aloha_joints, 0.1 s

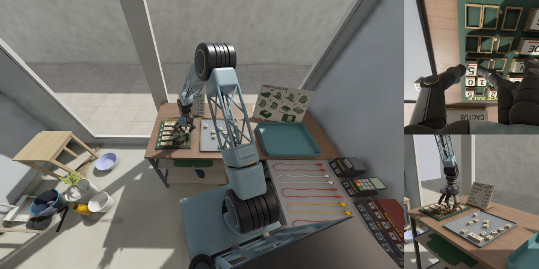R joints 1 49 11 100 -12 32 -58, 740 94 62, 1 3 -100, 26 96 3, 23, tips 0 -25 176, 30 115 165, 0 21 178, -30 114 166. Torso joints 563. Camera 13 182 908, 60 -18 -78, -29 -96 0
[0.015, 0.849, 0.190, 1.738, -0.208, 0.562, -1.018, 0.15, 0.000, -0.025, 0.176, 0.030, 0.115, 0.165, 0.000, 0.021, 0.178, -0.030, 0.114, 0.166, 0.563]

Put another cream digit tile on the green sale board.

[0.014, 0.858, 0.188, 1.736, -0.210, 0.554, -1.013, 0.05, 0.000, -0.023, 0.175, 0.030, 0.115, 0.165, 0.000, 0.018, 0.177, -0.030, 0.119, 0.161, 0.563]
